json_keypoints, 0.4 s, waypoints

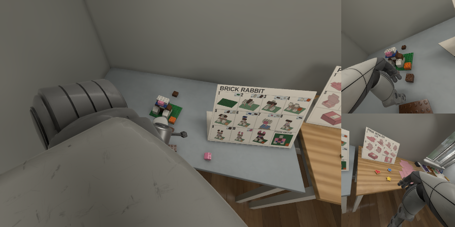R 588 -382 355, 0 0 -100, 100 -2 0, 104, tips 9 -10 133, 25 112 135, 7 113 135, -11 113 131. L 279 367 87, 8 -3 -100, -42 -91 -1, 40, tips 14 -23 134, 25 -79 136, 7 -80 135, -11 -43 71. Base. Head 55 55. Camera 94 59 766, 33 47 -82, 82 -57 0
{"right": {"points": [588.6, -381.9, 474.9, 526.6, -380.7, 354.9, 650.3, -383.2, 354.8], "thumb": [8.7, -10.2, 133.0], "index": [24.9, 112.3, 134.9], "middle": [6.5, 112.7, 135.3], "ring": [-11.4, 113.1, 131.3]}, "left": {"points": [269.6, 370.1, 206.5, 266.7, 339.3, 86.7, 292.0, 394.2, 87.2], "thumb": [14.0, -22.6, 134.2], "index": [25.2, -78.9, 135.8], "middle": [6.8, -79.5, 135.2], "ring": [-10.7, -43.4, 71.3]}, "base": [0.0, 0.0, 0.000], "head": [0.959, 0.961]}

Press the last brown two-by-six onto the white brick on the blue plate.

{"right": {"points": [588.6, -382.0, 474.7, 526.6, -380.8, 354.8, 650.3, -383.2, 354.6]}, "left": {"points": [260.3, 326.9, 175.0, 240.6, 302.3, 55.2, 279.1, 351.1, 54.9], "thumb": [13.8, -21.4, 134.3], "index": [25.2, -79.3, 135.9], "middle": [6.8, -80.2, 135.3], "ring": [-10.7, -43.4, 71.5]}, "base": [0.1, -0.1, 0.000]}
